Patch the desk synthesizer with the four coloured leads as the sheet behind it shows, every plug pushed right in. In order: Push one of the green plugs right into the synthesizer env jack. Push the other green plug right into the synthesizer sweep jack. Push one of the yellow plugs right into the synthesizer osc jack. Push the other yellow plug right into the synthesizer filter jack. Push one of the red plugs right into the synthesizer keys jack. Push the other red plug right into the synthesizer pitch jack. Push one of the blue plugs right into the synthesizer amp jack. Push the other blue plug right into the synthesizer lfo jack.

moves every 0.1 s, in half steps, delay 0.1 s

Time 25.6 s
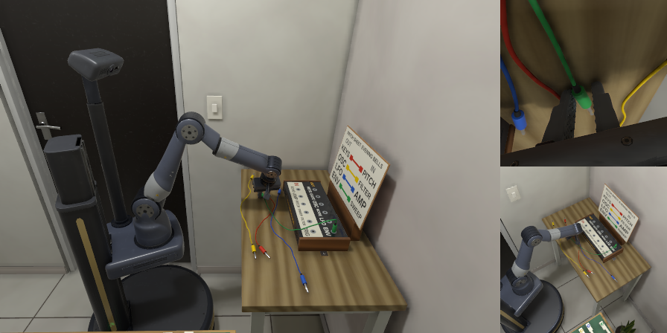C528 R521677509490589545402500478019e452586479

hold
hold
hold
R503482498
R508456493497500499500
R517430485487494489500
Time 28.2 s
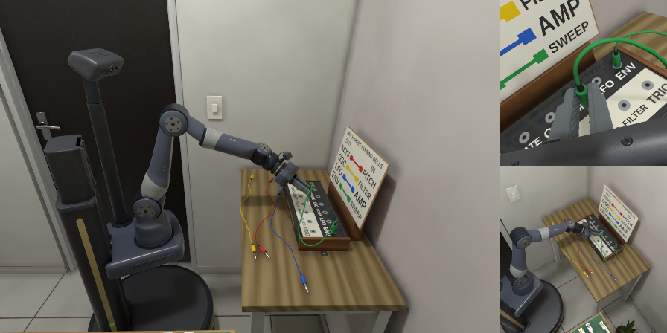C528 R562641464580546461456500410013e438579480

hold
hold
hold
R498520501497500499500
R499540503
R499546503498500501500
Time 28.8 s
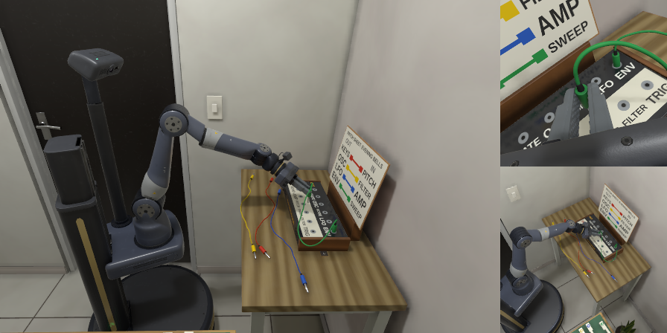C528 R562642464580546460456500410013e439579480

R498538501498500501500
R500532500
R500524500
R499520498
R499518498
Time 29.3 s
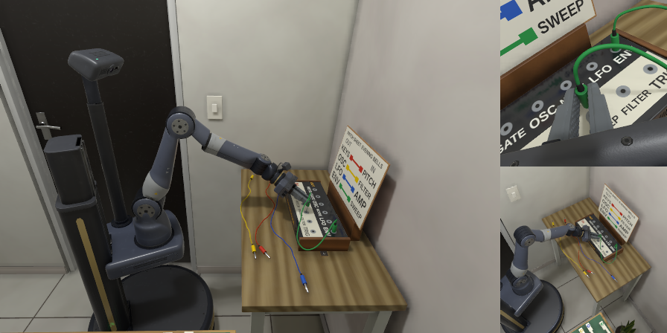C528 R562653465580545460456498410013e444581481

R499514498
hold
hold
R499512498
R499526498
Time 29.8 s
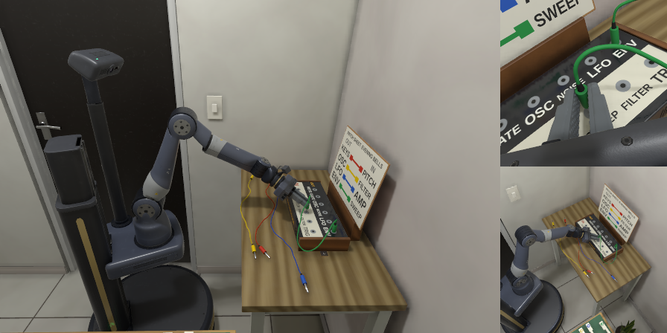C528 R562655465580546460456498410013e445582481

R498534497501500502500
R500534496502500503500
R500542496502500508500
R501546495
R501532495
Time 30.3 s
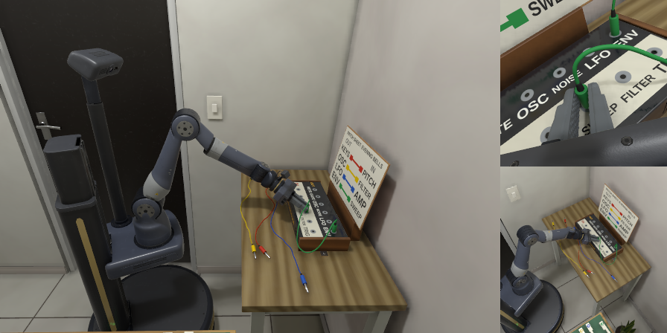C528 R563661465580545461456499410013e448583481

R501530495502502508500
hold
R500528496502500508500
hold
hold
